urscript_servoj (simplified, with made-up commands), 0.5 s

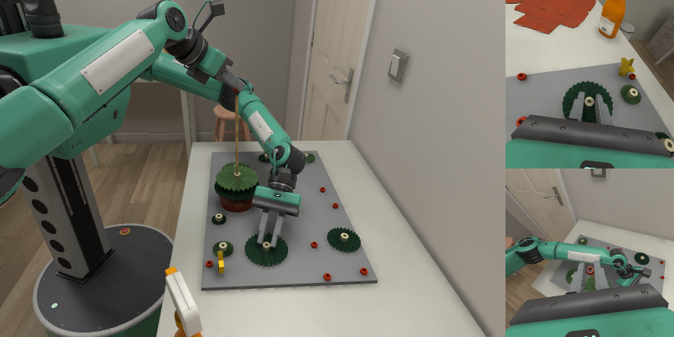R joints 99 37 -73 113 -96 62 27, 571 -1 356, 44 63 -64, 82 -57 0, 17. L joints 75 9 -86 60 -64 49 -56, 704 -143 40, 0 -77 -64, -100 0 0, 21. Torso joints 544. Base. Camera 829 -668 591, -25 80 -55, 95 32 2
right: servoj([1.7312, 0.6391, -1.2698, 1.9805, -1.6700, 1.0864, 0.4794])
right: rq_move(217)
left: servoj([1.3139, 0.1569, -1.4957, 1.0538, -1.1217, 0.8523, -0.9734])
left: rq_move(206)
set_torso([0.544])
set_base([0.000, 0.000, 0.0000])

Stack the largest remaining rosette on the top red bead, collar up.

right: rq_move(220)
left: servoj([1.3113, 0.1525, -1.4984, 1.0496, -1.1233, 0.8488, -0.9675])
left: rq_move(220)
